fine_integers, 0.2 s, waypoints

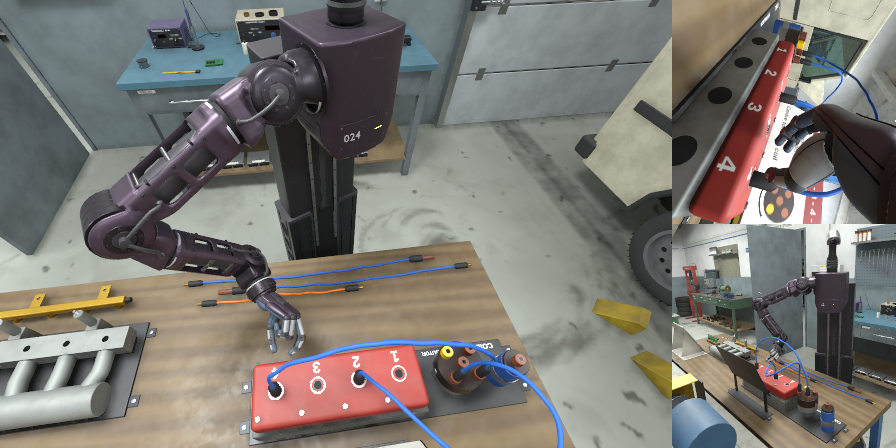R 302 -314 146, 72 -50 -47, 62 77 14, 27, tips 12 20 104, 20 59 105, 5 60 105, -8 34 55, -18 33 50. Base. Camera 534 -325 803, -54 33 -77, 53 85 -1
30206,-31432,14644,7737,19253,-2776,2652,1230,2033,10435,1977,5908,10502,504,5983,10515,-806,3358,5528,-1794,3271,5001,0,0,0

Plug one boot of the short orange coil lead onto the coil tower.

28750,-30375,14990,9308,20271,-2249,2911,1215,1838,10461,1991,5993,10511,501,6037,10535,-810,3320,5503,-1787,3270,5025,-2,-4,0
